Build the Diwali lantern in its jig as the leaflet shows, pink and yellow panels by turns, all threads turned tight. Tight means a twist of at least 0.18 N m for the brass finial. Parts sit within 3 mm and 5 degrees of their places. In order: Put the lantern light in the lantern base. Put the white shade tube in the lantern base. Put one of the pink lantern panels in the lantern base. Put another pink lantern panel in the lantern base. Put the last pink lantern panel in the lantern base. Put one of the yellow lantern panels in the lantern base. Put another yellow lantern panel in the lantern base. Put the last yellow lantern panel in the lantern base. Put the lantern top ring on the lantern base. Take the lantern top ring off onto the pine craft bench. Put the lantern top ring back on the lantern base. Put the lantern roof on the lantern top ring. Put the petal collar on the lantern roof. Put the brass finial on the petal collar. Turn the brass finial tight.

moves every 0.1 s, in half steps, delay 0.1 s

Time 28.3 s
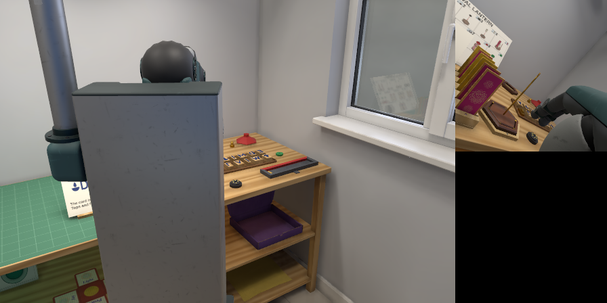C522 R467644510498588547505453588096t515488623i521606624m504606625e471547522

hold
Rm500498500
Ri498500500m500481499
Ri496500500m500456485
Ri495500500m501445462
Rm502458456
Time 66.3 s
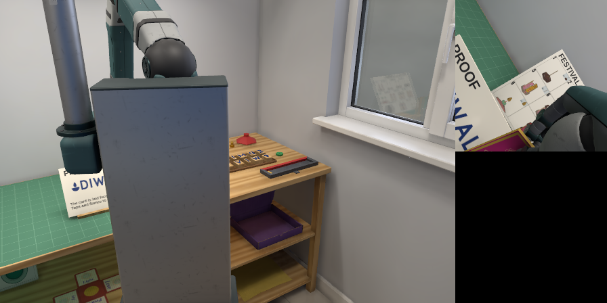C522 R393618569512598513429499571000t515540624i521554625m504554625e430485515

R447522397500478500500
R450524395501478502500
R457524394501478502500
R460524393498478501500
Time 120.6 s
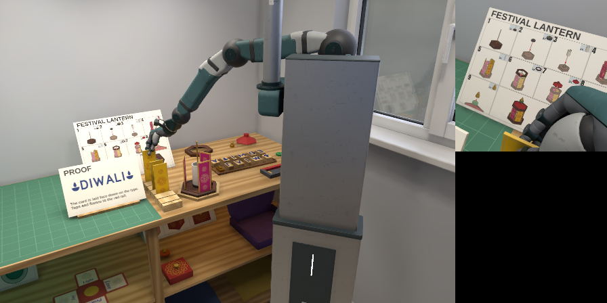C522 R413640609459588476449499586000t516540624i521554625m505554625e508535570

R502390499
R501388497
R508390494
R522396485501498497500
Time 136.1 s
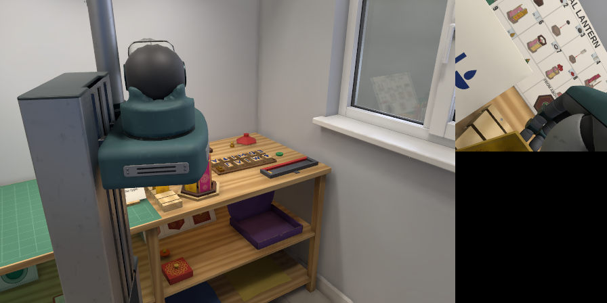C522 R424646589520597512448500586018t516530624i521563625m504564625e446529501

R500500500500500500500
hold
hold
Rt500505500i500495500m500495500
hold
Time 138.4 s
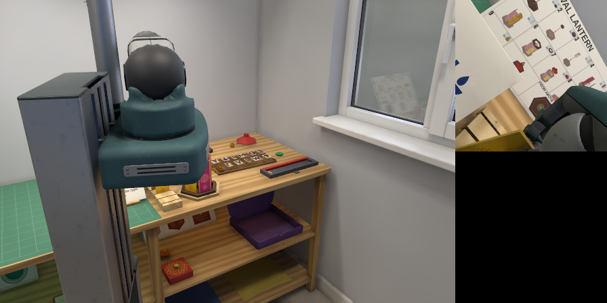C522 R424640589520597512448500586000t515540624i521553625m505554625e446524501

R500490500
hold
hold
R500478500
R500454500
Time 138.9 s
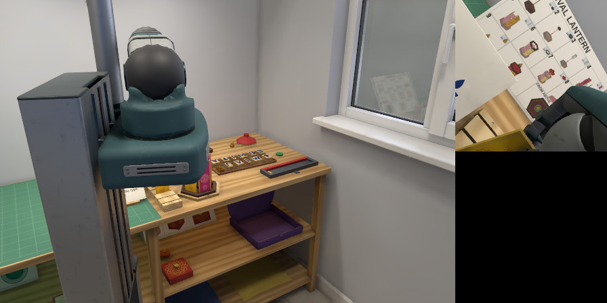C522 R424638589520597512448500586000t515540624i521553625m505554625e446522501

R500428500
R501414497
R504402498
R509400496
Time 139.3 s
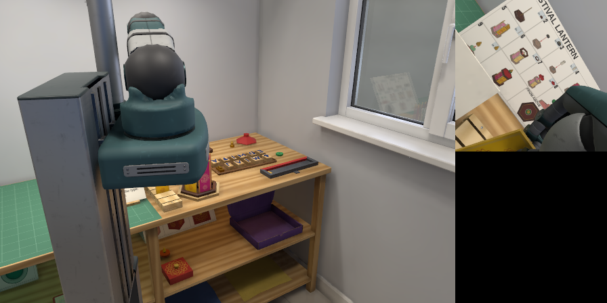C522 R424622589520597512448500586000t515540624i521553625m505554625e447506498

R527406487502504499500
R546422475503506501500
R568448462504510500500
R581474451504510500500
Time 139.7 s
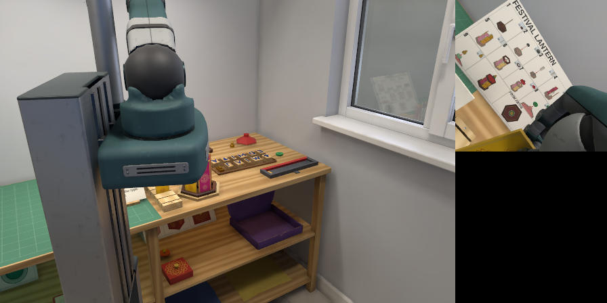C522 R428606586520597513450498587000t515540624i521553625m505554625e450493494

R582490448504512500500
R576498451504510500500
R562500458504508500500
R545500469504506500500
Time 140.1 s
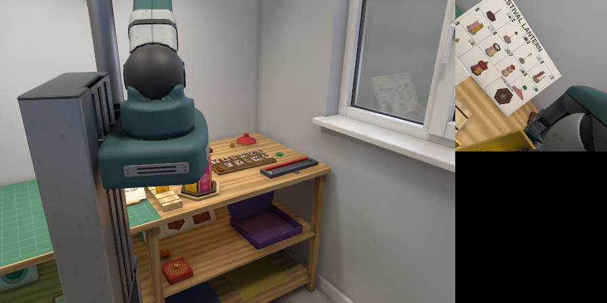C522 R445603575521596516457494590000t515540624i521553625m505554625e458482489

R525500483
hold
hold
hold
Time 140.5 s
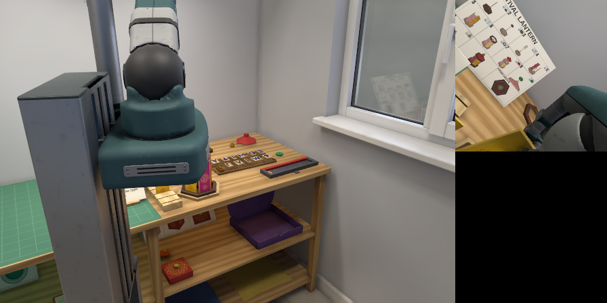C522 R450603572521596517459493591000t515540624i521553625m505554625e459480488

B504500502
R502500499 B515500508
B530500516
B545501524
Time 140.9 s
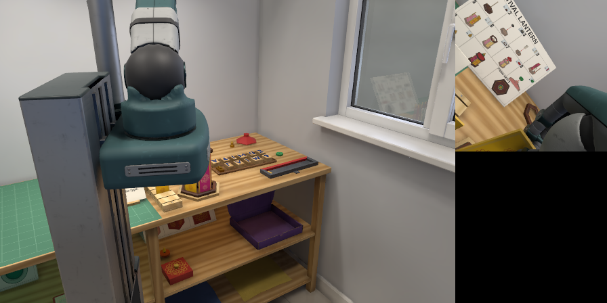C522 R450603572522596517459493591000t515540624i521553625m505554625e461480489

R505500502 B555501530
R500500500 B560502532
B558502531
B551501527
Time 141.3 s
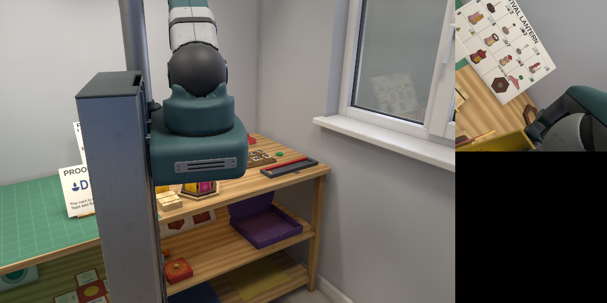C522 R459603575520596519452493587000t515540624i521553625m505554625e475480492

B540501520
B525500513
R497498499
hold
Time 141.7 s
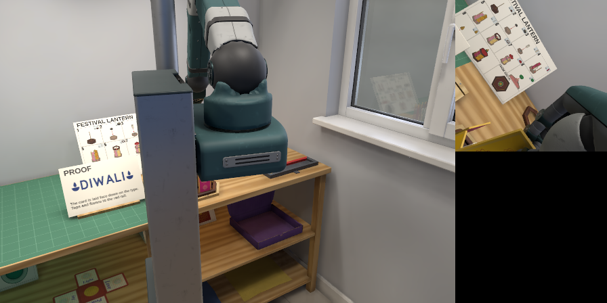C522 R467603578518596520446493584000t515540624i521553625m505554625e488480496

hold
R502500499500500500500
hold
hold
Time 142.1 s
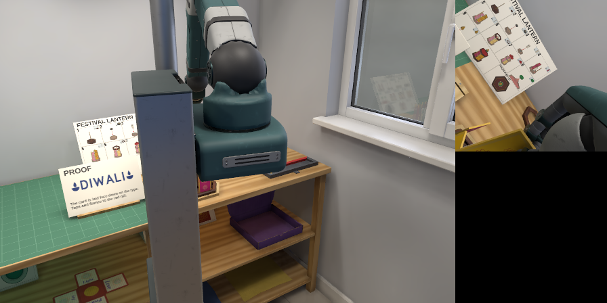C522 R466603577519596520446493584000t515540624i521553625m505554625e487480496

hold
R499476498
R501450502
R498422514
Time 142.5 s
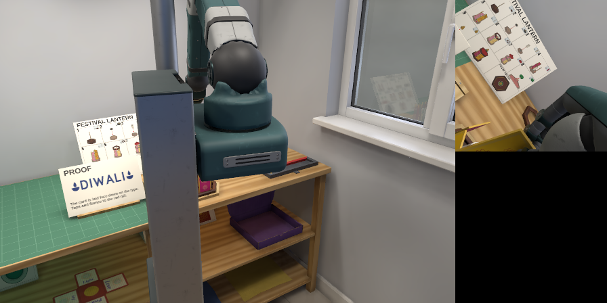C522 R466601577519596520446493584000t515540624i521553625m505554625e488479495

R492414529
R483428560
R476456586
R471484604
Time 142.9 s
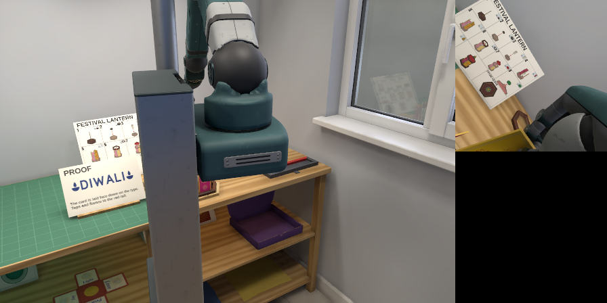C522 R464586584519596520446493584000t515540624i521553625m505554625e489473491

R469504605
R473526589t501513496m500494497
R479544571
R486558547
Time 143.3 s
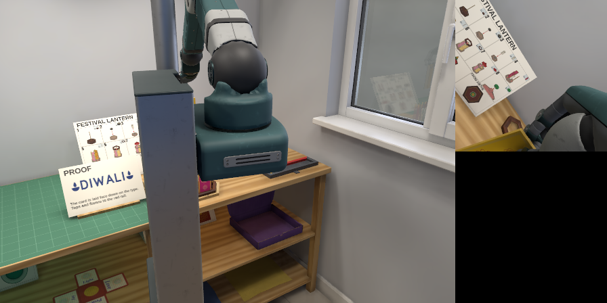C522 R459586604519596519446494584000t515540624i521553625m505554625e486487500

R490568529501500502500
R495574513
R497574504
R500574500
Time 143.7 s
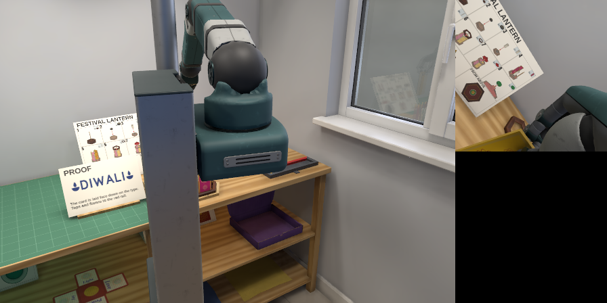C522 R457599611519596519447494584000t515539624i521553625m504554625e485502506

R499576498
R500576500
R499574498
R501574497
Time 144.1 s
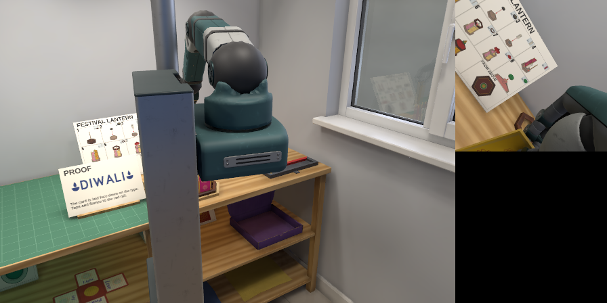C522 R457614611518596519447494584000t515539624i521553625m504554625e484514509

R501574497
R500574500
R500572500
R500566500
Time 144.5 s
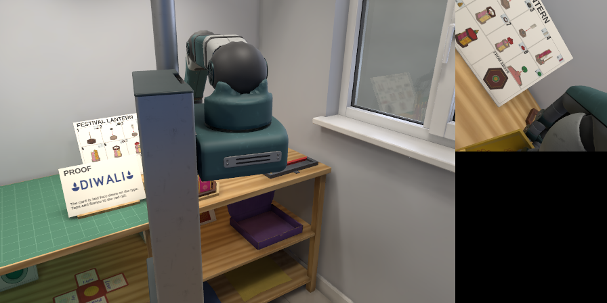C522 R457629611519596519447494584000t515539624i521553625m504554625e484527510

R501552497
R504528494
R506510490
R507500488
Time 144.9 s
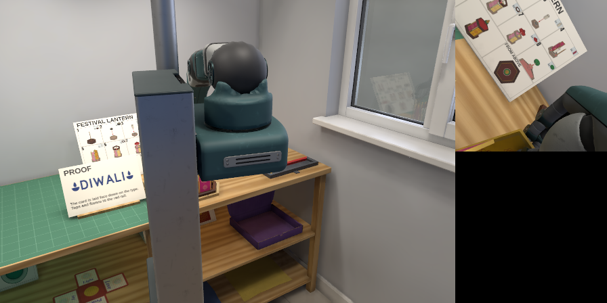C522 R457640611519596519447493584000t515539624i521553625m504554625e484537510

R507500488500500500500
R505500491
hold
hold
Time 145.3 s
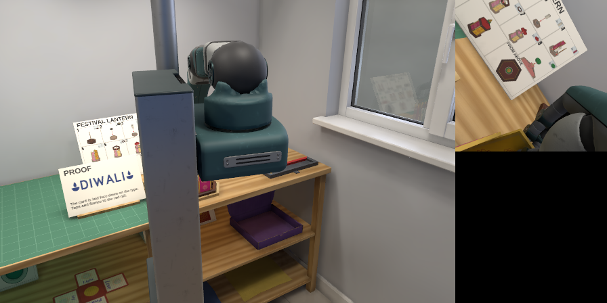C522 R458641609519596519447493584000t515539624i521553625m504554625e484534510

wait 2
R501500502
R501504502
R501508502
R500510500
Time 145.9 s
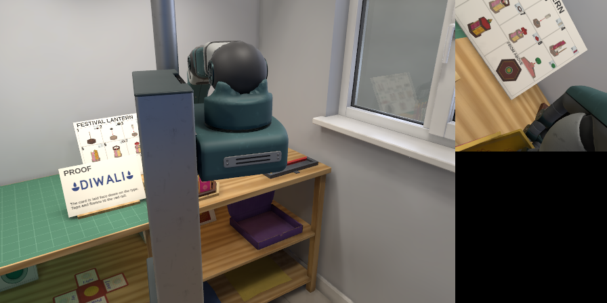C522 R458641609519596519447493584000t515539624i521553625m504554625e484535510

R500510500
R499512498
R502512499
R502512499
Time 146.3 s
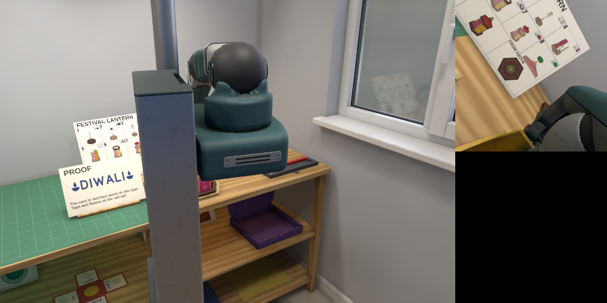C522 R458643609519596519447493584000t515539624i521553625m504554625e484538510

R500510500
R499510498
R500510500
R500508500500500500500
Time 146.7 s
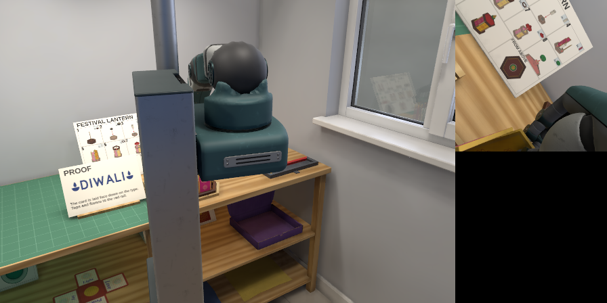C522 R458645609519596519447494584000t515539624i521553625m504554625e484540510

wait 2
Rt501510496i500493497m500496498
Rt500503499i500498499m500499499
R501504497t500499500i500501500m500501500
Rt500497500i500503500m500503500
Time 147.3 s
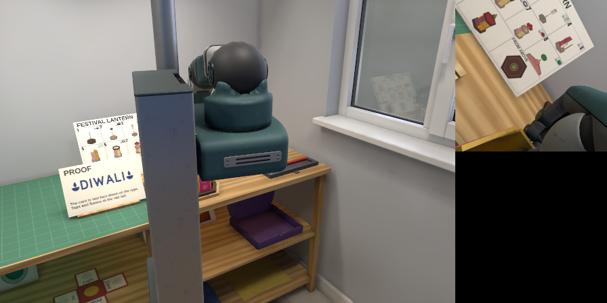C522 R458646609519596519447493584000t515539624i522554625m504554625e484542510

Ri500503500
hold
Rm500502500
Ri500501500
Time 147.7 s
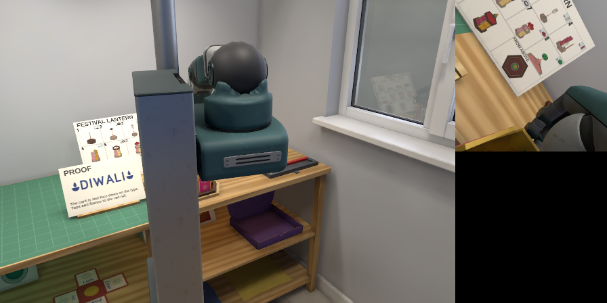C522 R458647609519596519447494584006t515536624i521557625m504557625e484542510

hold
hold
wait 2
Rt500494500i500506500m500506500
hold
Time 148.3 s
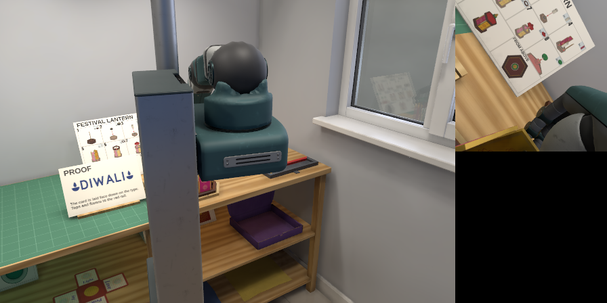C522 R458647609519596519447494584009t515535624i521559625m504559625e484542510

hold
hold
hold
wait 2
R500476500
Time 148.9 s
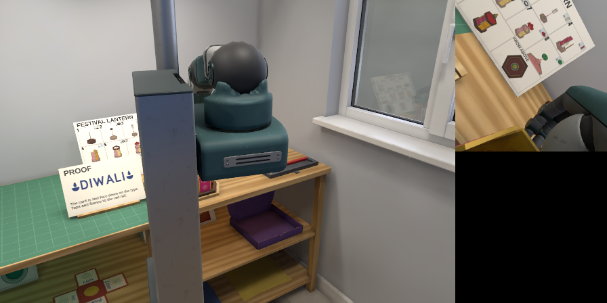C522 R458647609519596519447494584018t515531624i521564625m504564625e484542510

R500452500
R500424500
R501410497
R503398487501496497500
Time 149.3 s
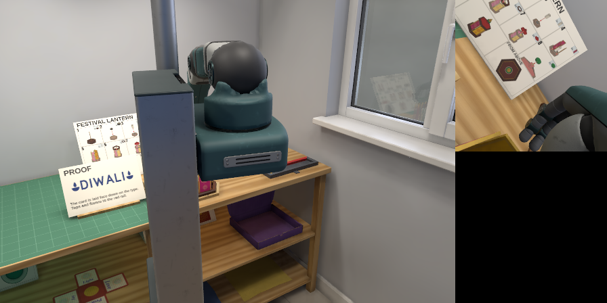C522 R458638609519596519447493584018t515530624i521564625m504564625e484532510

R505404471501492493500
R510434439503484487500
R513470413506478481500
R516504398508474480500
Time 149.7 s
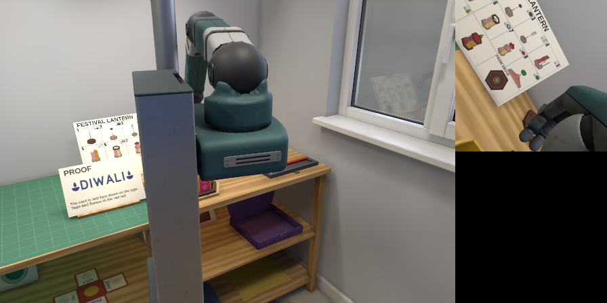C522 R459620603522595522442494581018t515530624i521564625m504564625e484510508

R516528398509474478500
R515552417506478481500
R511568441505484487500
R506568468503492492500
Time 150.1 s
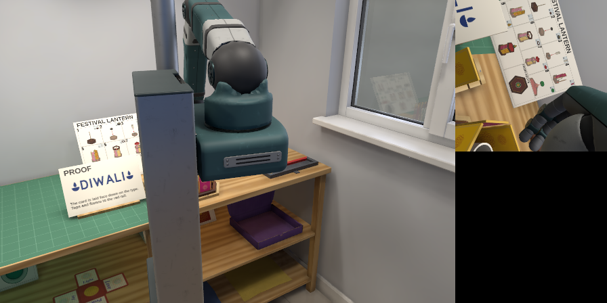C522 R462624584530590533428498569018t515530624i521564625m504564625e483500505

R503554487501496497500
R501528497
hold
hold
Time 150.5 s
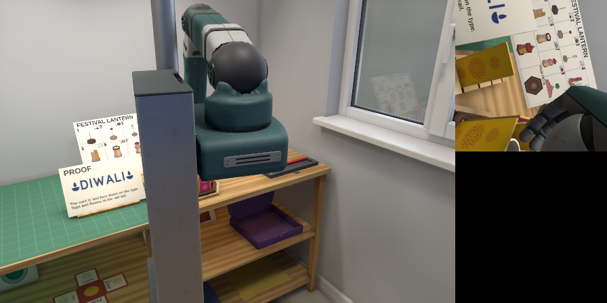C522 R463635580531588535425500566018t515530624i521564625m504564625e482508507

hold
B498500498
B490500494
R499500498 B479500486
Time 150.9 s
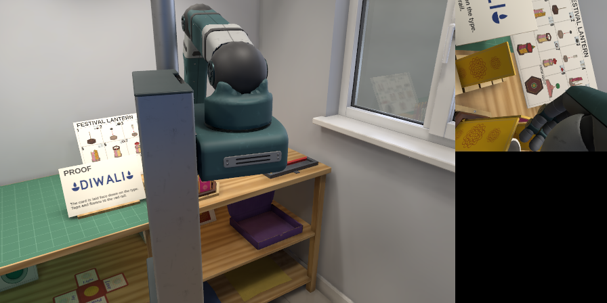C522 R463635580531588535425500566018t515530624i521564625m504564625e481508507

B466501477
R496500497 B456502468
R500500500 B447502464
R503500501 B440503461
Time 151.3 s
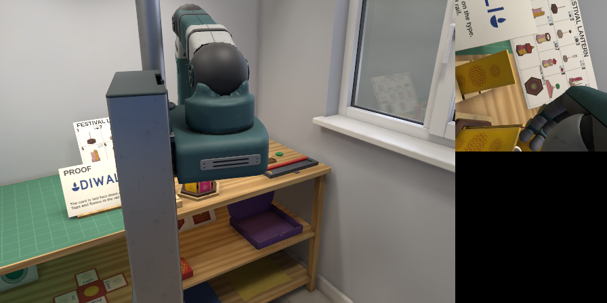C522 R459635578533588534428500570018t515530624i521564625m504564625e474508505

B434503458
B430503456
R500500500500500500500 B429504456
R500500500 B430504455
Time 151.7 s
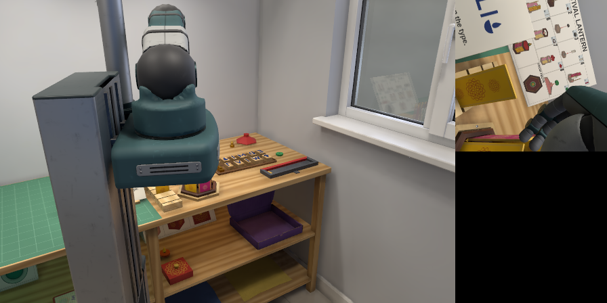C522 R451635575536588530437500578018t515530624i521564625m504564625e458508501

B432503459
B437503464
B443503466
B452502471
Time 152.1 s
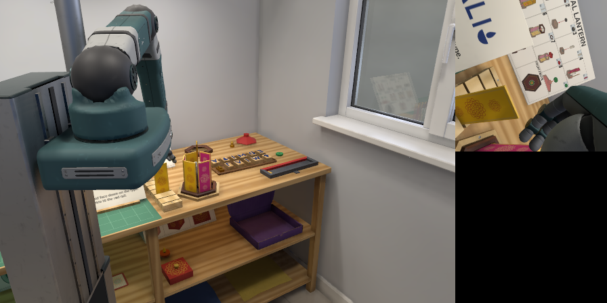C522 R443635573540588525447500585018t515530624i521564625m504564625e440508498

B461501479
R500500500 B473501486
B484501491
hold
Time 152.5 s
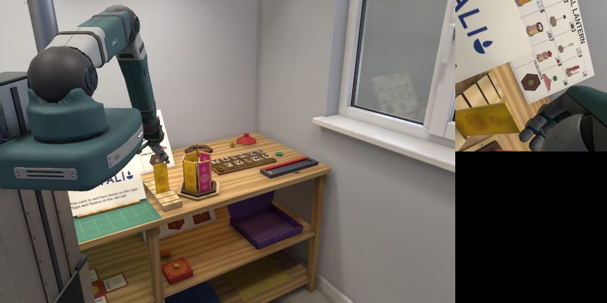C522 R437635572542588522453500588018t515530624i521564625m504564625e429508498

hold
hold
hold
hold
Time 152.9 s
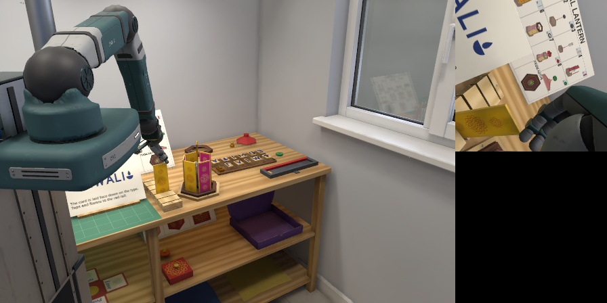C522 R436635572541588522453500588018t515530624i521564625m504564625e428508498

R489506510500498500500
R479516521500496500500
R467522532500494500500
R464526531502492499500
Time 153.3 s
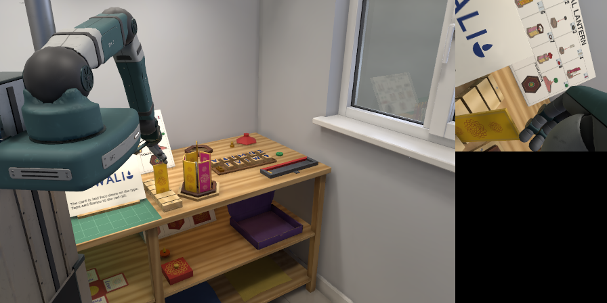C522 R434637575541588522452500588018t515530624i521564625m504564625e427510499

R472528525502494499500
R484532512
R493532504
R496528500
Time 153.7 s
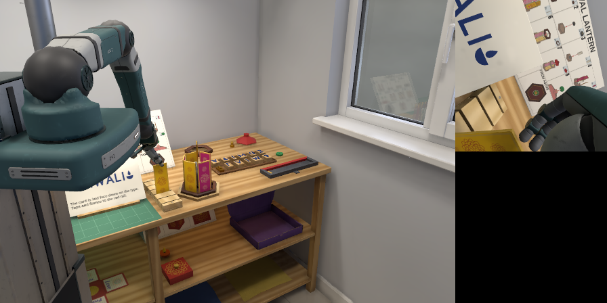C522 R429643580541588524449500586018t515530624i521564625m504564625e424518500

R498516501
hold
R500500500
hold
